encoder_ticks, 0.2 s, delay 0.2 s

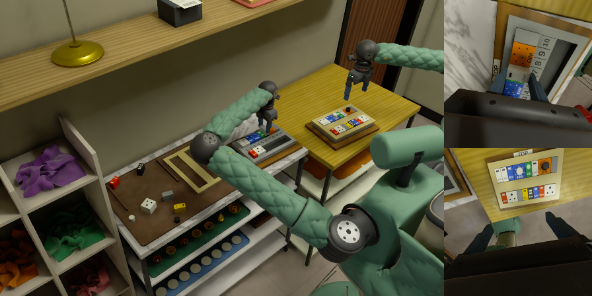R joints 149 66 -120 124 -58 99 -126, 539 -348 1105, 0 0 -100, 0 -100 0, 110. L joints 109 26 -102 99 -74 84 -19, 755 -17 923, 0 0 -100, -100 0 0, 44. Torso joints 467. Base. Camera -345 1020 2130, 61 -44 -67, -58 -81 0
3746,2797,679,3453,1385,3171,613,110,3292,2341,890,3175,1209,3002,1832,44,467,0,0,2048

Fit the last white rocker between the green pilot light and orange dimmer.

3745,2797,679,3453,1385,3171,612,110,3272,2341,880,3181,1189,2986,1838,34,467,0,0,2048
